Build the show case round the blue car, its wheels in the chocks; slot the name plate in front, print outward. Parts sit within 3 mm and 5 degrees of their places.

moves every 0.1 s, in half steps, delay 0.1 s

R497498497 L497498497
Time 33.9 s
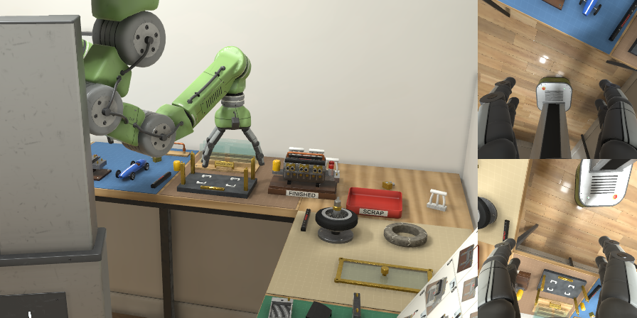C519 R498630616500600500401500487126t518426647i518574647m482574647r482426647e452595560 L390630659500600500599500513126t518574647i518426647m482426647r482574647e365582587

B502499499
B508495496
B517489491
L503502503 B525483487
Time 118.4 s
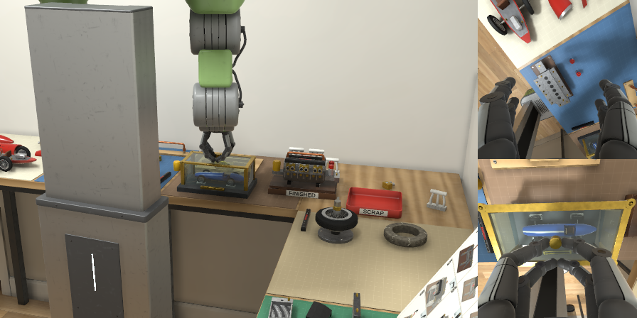C519 R484655691499600500597501476014t518483645i518513645m482508643r482491643e488597613 L355630736500600500571500570126t518574647i518426647m482426647r482574647e379584664

Rt500502500i500498500m500502501r500498501
Rt500501500m500500501
Ri500499500m500501501r500500501
R502488505m500501500
R503466516505500498500t500499500i500501500m500500499r500499500
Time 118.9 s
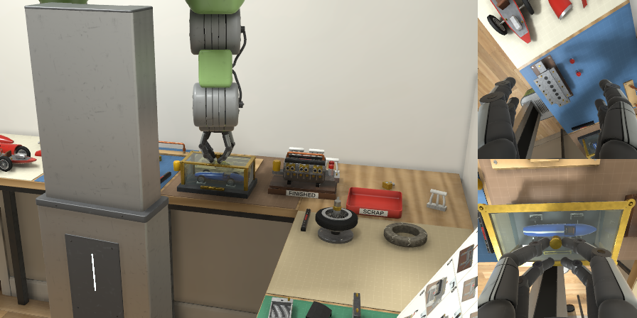C519 R484655691499600500597501476016t518482646i518514646m482513646r482487645e488597614 L355630736500600500571500570126t518574647i518426647m482426647r482574647e379584664

R504460542514500497500m500501500
R504476572522500493500t500498500i500503500m500503500r500497500
R506490596528500493500t500492500i500511500m500511501r500490500
R507496605532498492500t500486501i500516501m500517501r500484501
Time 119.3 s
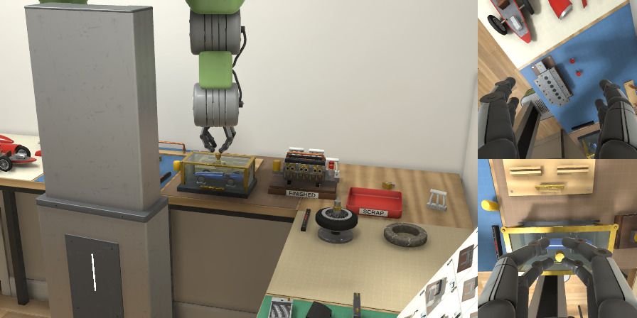C519 R485649700502600509597500476018t518481646i518515646m482514645r482486645e488596618 L355630736500600500571500570126t518574647i518426647m482426647r482574647e379584664

R507512598532500492500t500482501i500520501m500520501r500480501
R507536587528500493500t500481501i500520501m500521501r500479501
R507560564521500495500t500483500i500518500m500519501r500481501
R506578536t500491500m500513500r500487500
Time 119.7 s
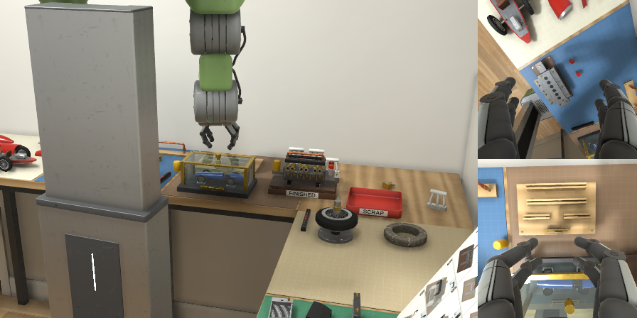C519 R487654724508595530597500476062t518460647i518538647m482537647r482463647e487598627 L355630736500600500571500570126t518574647i518426647m482426647r482574647e379584664

R504576512
R504552501
R501532496
R501522496i500501500
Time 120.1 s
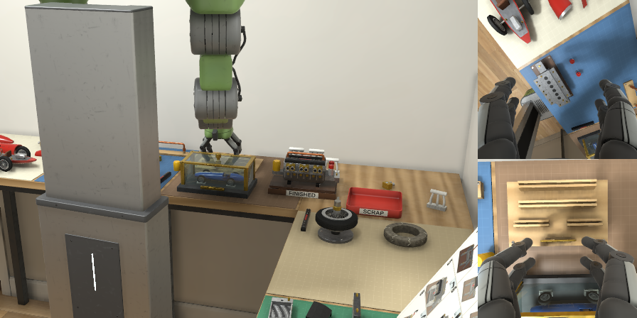C519 R487667727508594532597500476077t518453647i518546647m482547647r482453647e486601630 L355630736500600500571500570126t518574647i518426647m482426647r482574647e379584664

R501516496
hold
R501502496
hold
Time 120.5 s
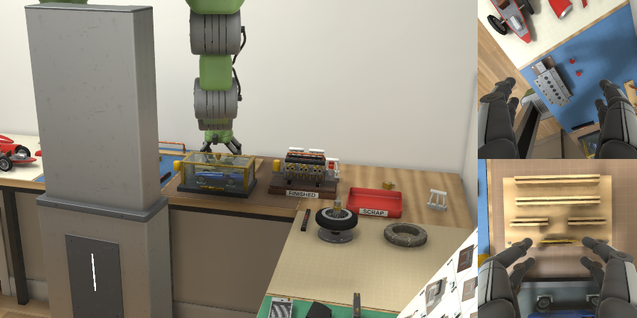C519 R487670727508594533597500476077t518453647i518547647m482547647r482453647e486602630 L355630736500600500571500570126t518574647i518426647m482426647r482574647e379584664

hold
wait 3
R503508499
R504516499
R505518498502502501500
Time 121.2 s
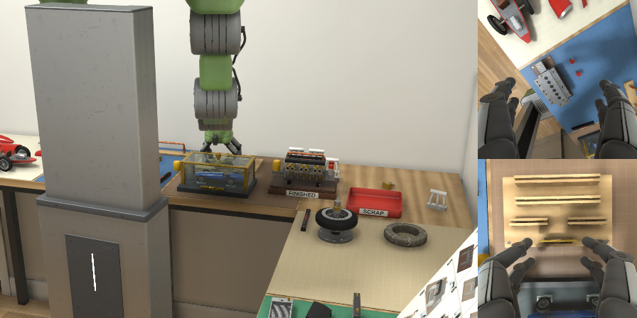C519 R487670727508594533597500476077t518453647i518547647m482547647r482453647e486602630 L355630736500600500571500570126t518574647i518426647m482426647r482574647e379584664

R503514497
R501514496
R501512498
hold
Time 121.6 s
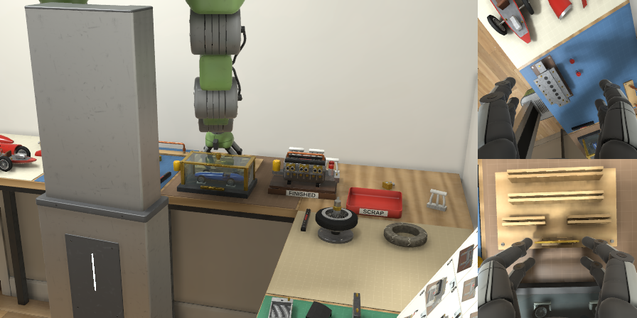C519 R488674727508594533597500476077t518453647i518547647m482547647r482453647e487603630 L355630736500600500571500570126t518574647i518426647m482426647r482574647e379584664

hold
hold
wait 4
Rt500505500i500494500m500494500r500506500
Rt500511500i500489500m500489500r500511500
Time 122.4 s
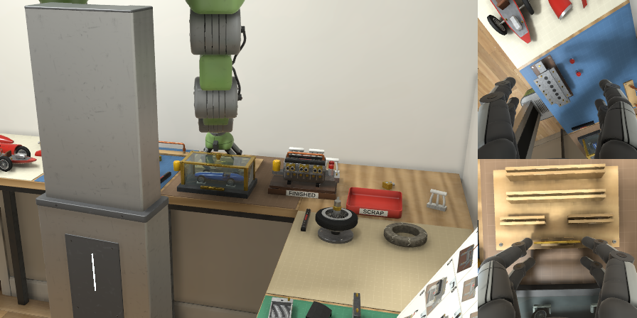C519 R488675727508594533597500476077t518453647i518547647m482547647r482453647e487603630 L355630736500600500571500570126t518574647i518426647m482426647r482574647e379584664

Rt500511500i500488500m500488500r500512500
Rt500500499i500499500m500499500r500501500
Rt500499499i500497500m500501500r500499500
hold
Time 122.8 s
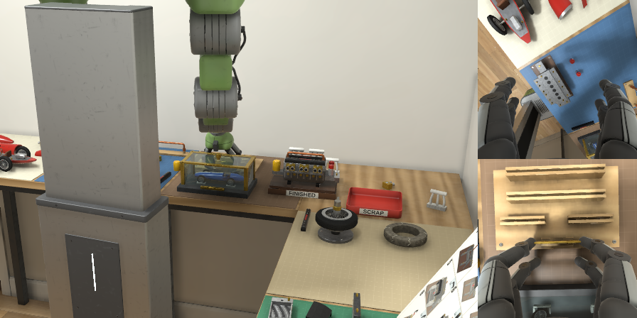C519 R488675727508594533597500476067t518459647i518542647m482537647r482463647e487603630 L355630736500600500571500570126t518574647i518426647m482426647r482574647e379584664

Rt500504500i500494500m500497500r500503500
Rt500505500
hold
Rt500504500
hold
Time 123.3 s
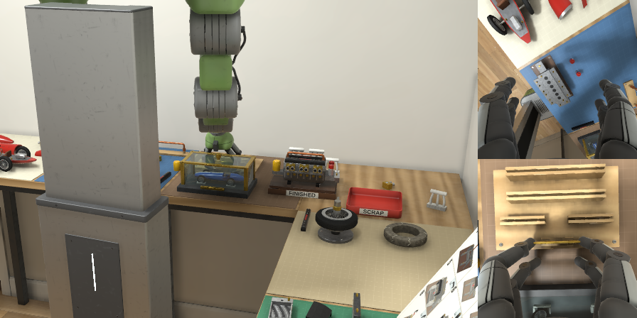C519 R488675727508594533597500476067t518458647i518541647m482536647r482464647e487603630 L355630736500600500571500570126t518574647i518426647m482426647r482574647e379584664

R501492498
R501476498
R501454498
R503432497
R502412494
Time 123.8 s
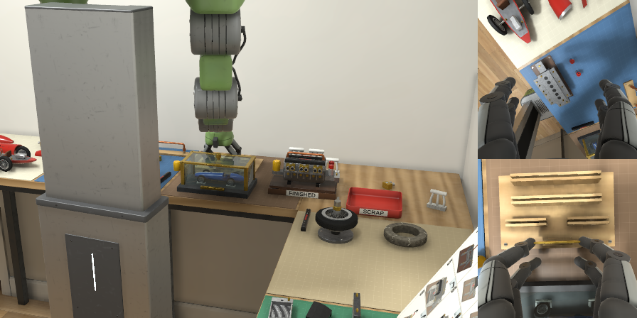C519 R488672727508594533597500476067t518459647i518541647m482536647r482464647e487602629 L355630736500600500571500570126t518574647i518426647m482426647r482574647e379584664

R501396496
R497398480
R494414451
R490440422
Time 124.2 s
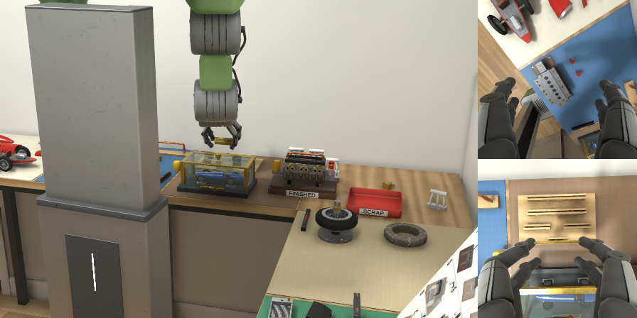C519 R487651726508594534597500476067t518459647i518541647m482536647r482464647e487598627 L355630736501600500571500570126t518574647i518426647m482426647r482574647e379584664

R488470402
R486492391
R485500388
R485502388
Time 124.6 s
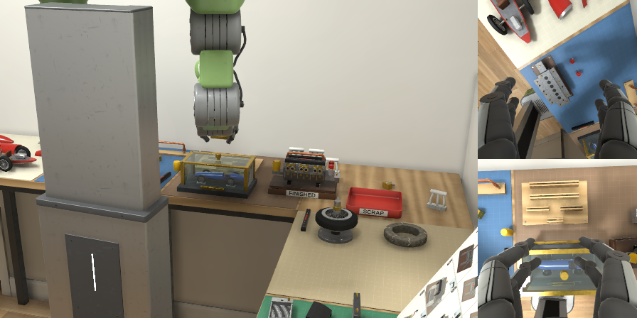C519 R485643707508594534597500476067t518459647i518541647m482536647r482464647e487601611 L355630736501600500571500570126t518574647i518426647m482426647r482574647e379584664

R485502388
R485508388
R485516393498498499500
R490542414
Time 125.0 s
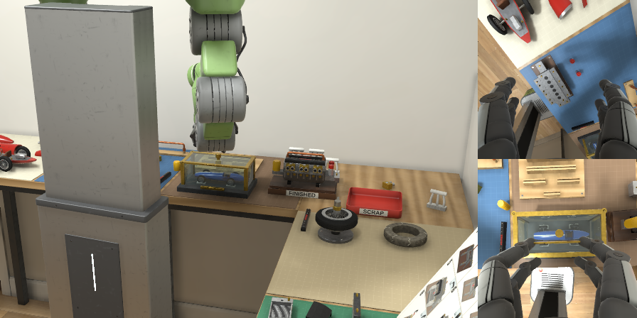C519 R481643685508594534597500476067t518459647i518541647m482536647r482464647e488604589 L355630736501600500571500570126t518574647i518426647m482426647r482574647e379584664

R497576450
R500592481
R500586500
R501566504
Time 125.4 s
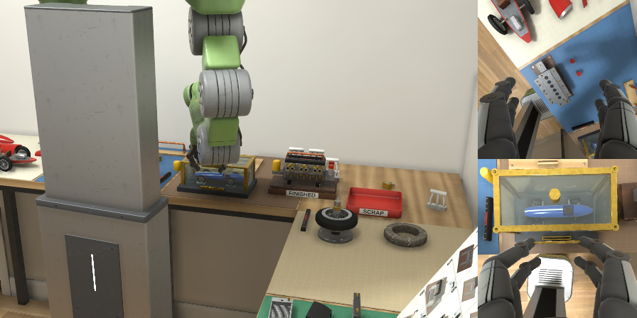C519 R480654673508594534597500477067t518459647i518541647m482536647r482464647e490607577 L355629735501600500571500570126t518574647i518426647m482426647r482574647e379584665

R502540501
R503522499
R501516496
R501512498
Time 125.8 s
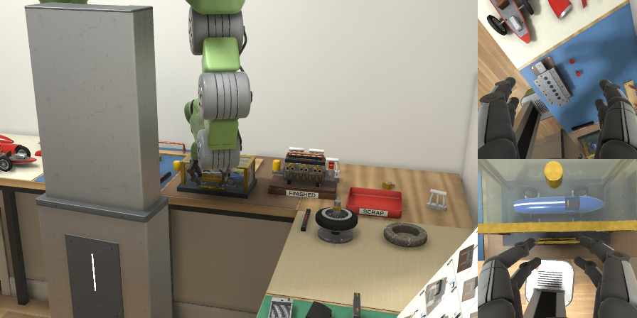C519 R480666674508594533597500476067t518459647i518541647m482536647r482464647e490610578 L355630736500600500571500570126t518574647i518426647m482426647r482574647e379584664

R501506498
hold
hold
hold
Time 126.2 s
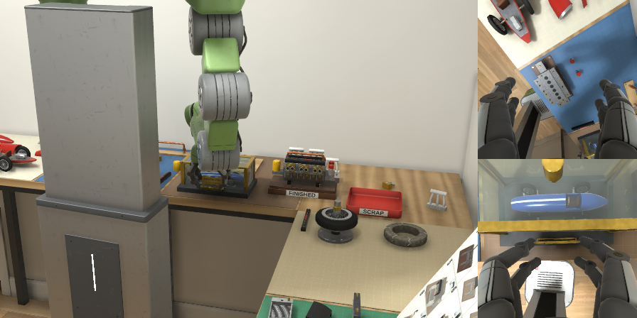C519 R480669674508594533597500476067t518459647i518541647m482536647r482464647e490611578 L355630736500600500571500570126t518574647i518426647m482426647r482574647e379584664

hold
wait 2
R501500498
R500502500498500499500
R500504500499502497500
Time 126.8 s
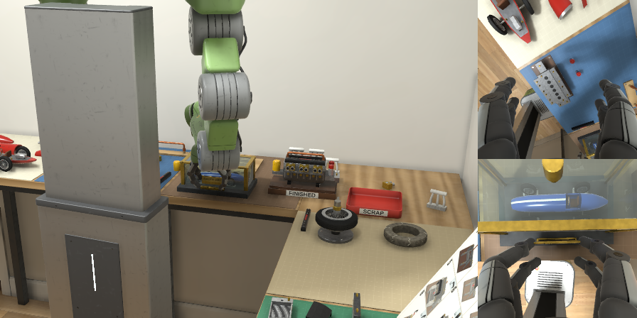C519 R480669674508594533597500477067t518459647i518541647m482536647r482464647e490611578 L355630736500600500571500570126t518574647i518426647m482426647r482574647e379584664

R500506500499502497500
R501508498499500497500
R501508498499500497500
R501508498
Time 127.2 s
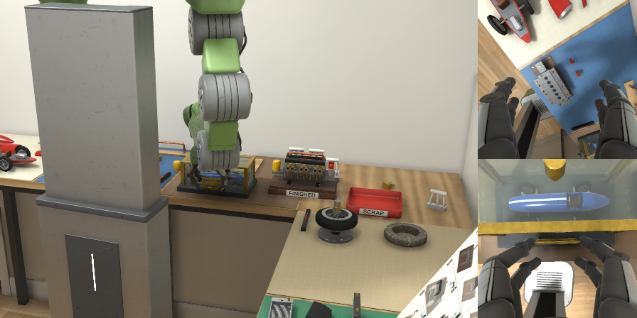C519 R480670675510594532597498476067t518459647i518541647m482536647r482464647e490611579 L355630736500600500571500570126t518574647i518426647m482426647r482574647e379584664

R501508498
R501506498
hold
hold
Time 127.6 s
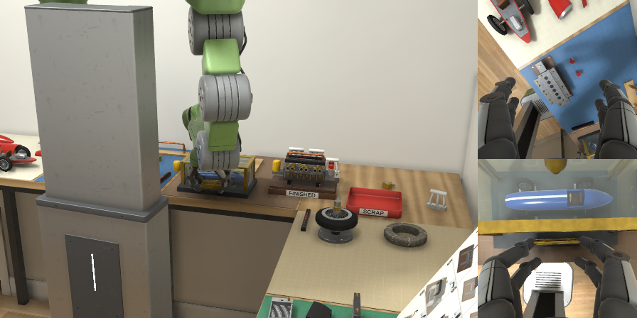C519 R480672675511594532597497476067t518459647i518541647m482536647r482464647e490611579 L355630736500600500571500570126t518574647i518426647m482426647r482574647e379584664

hold
R501504498t500503500m500501500r500499500
R501506498i500496500
R501504496
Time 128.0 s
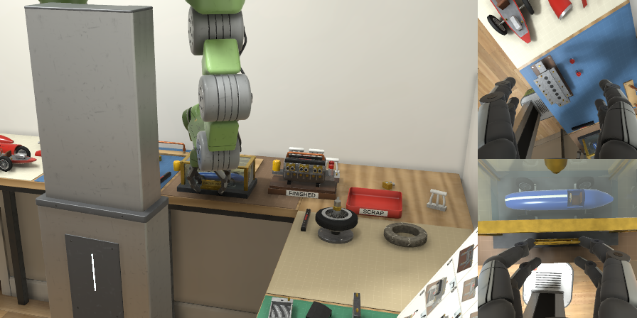C519 R480673675511594532597497476067t518458647i518541647m482536647r482464647e490611579 L355630736500600500571500570126t518574647i518426647m482426647r482574647e379584664

R501502496t500502500i500497500
Rt500501500i500499500
Rt500499500i500501500
Rt500498500i500501500m500501500r500499500
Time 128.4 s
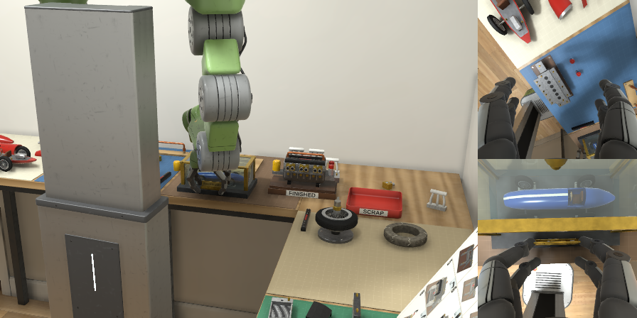C519 R480673675511594532597497476067t518458647i518542647m482537647r482463647e490612579 L355630736500600500571500570126t518574647i518426647m482426647r482574647e379584664

Rt500498500i500502500m500502500r500498500
Rt500497500i500502500m500503500r500497500
Rt500494500i500506500m500508500r500492500
Rt500497500i500504500m500509500r500491500
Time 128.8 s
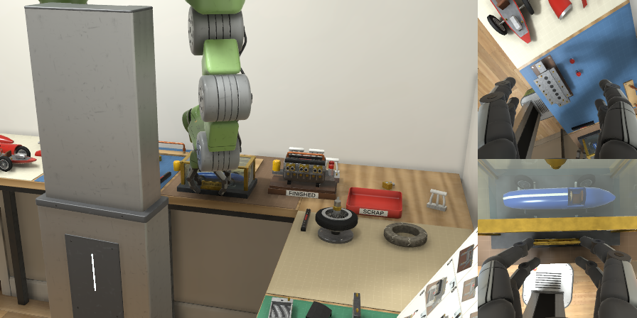C519 R480673675511594532597497476071t518457647i518543647m482538647r482462647e490612579 L355630736500600500571500570126t518574647i518426647m482426647r482574647e379584664

hold
hold
hold
hold
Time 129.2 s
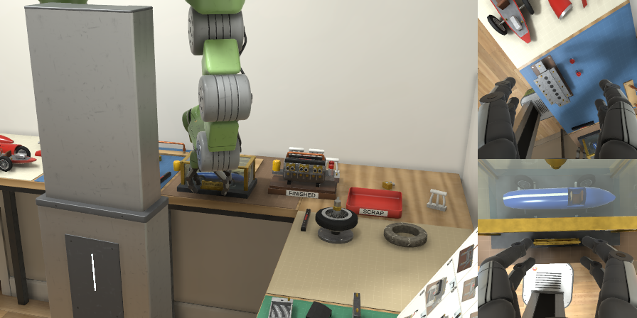C519 R480673675511594532597497476078t518453647i518547647m482547647r482453647e490612579 L355630736500600500571500570126t518574647i518426647m482426647r482574647e379584664

hold
hold
R501500496
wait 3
R501482496
R499464496
R500450494
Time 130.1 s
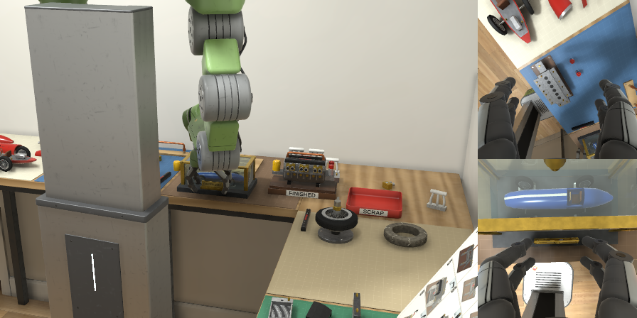C519 R480671674511594532597497476078t518453647i518547647m482547647r482453647e490611579 L355630736500600500571500570126t518574647i518426647m482426647r482574647e379584664

R500444494
R500428494
R498414493
R499408491
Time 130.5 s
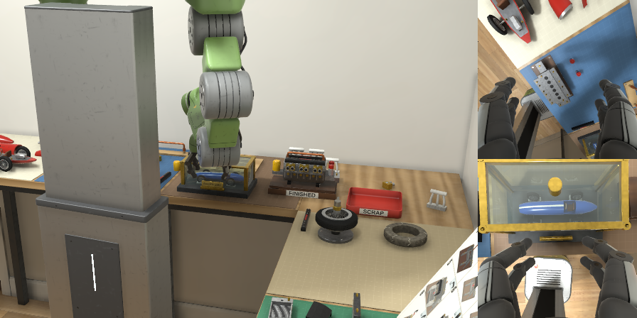C519 R480658673511594532597497476078t518453647i518547647m482547647r482453647e490608578 L355630736500600500571500570126t518574647i518426647m482426647r482574647e379584664

R499410491
R500426494
R499444496
R501470496e497482508 Le500502500
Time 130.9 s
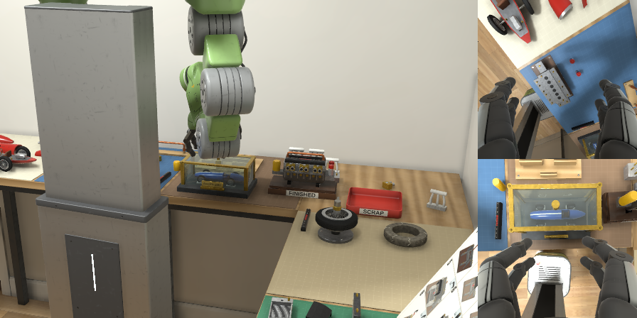C519 R479641672511594532597497476078t518453647i518547647m482547647r482453647e490603579 L355630736501600500571500570126t518574647i518426647m482426647r482574647e379584664

hold
hold
hold
hold
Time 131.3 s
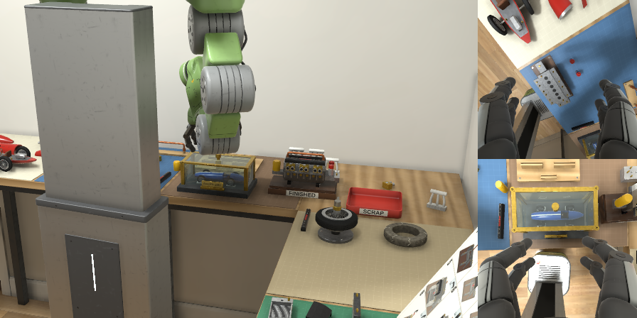C519 R479639672511594532597497476078t518453647i518547647m482547647r482453647e490601580 L355630736500600500571500570126t518574647i518426647m482426647r482574647e379584664

hold
hold
hold
hold
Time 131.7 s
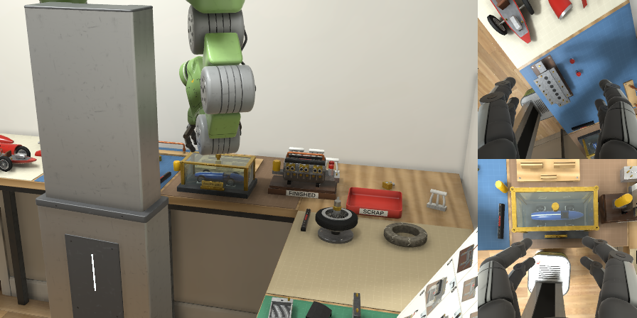C519 R479639672511594532597497476078t518453647i518547647m482547647r482453647e490601580 L355630736500600500571500570126t518574647i518426647m482426647r482574647e379584664

hold
hold
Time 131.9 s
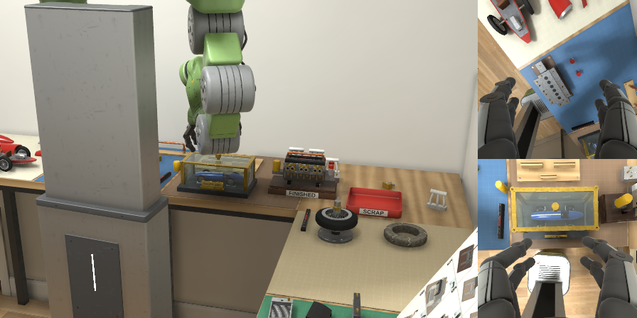C519 R479639672511594532597497476078t518453647i518547647m482547647r482453647e490601580 L355630736500600500571500570126t518574647i518426647m482426647r482574647e379584664

hold
hold
hold
hold
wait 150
done
